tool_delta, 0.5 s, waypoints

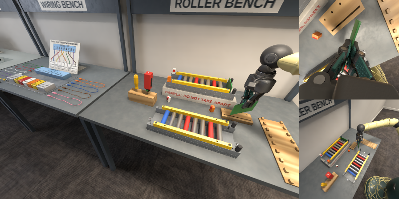R 477 381 463, 0 100 -1, 24 -1 -97, 3. Base. Camera 540, 0 61 80, 100 0 0

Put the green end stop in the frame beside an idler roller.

R439544497500499432497 B500500500
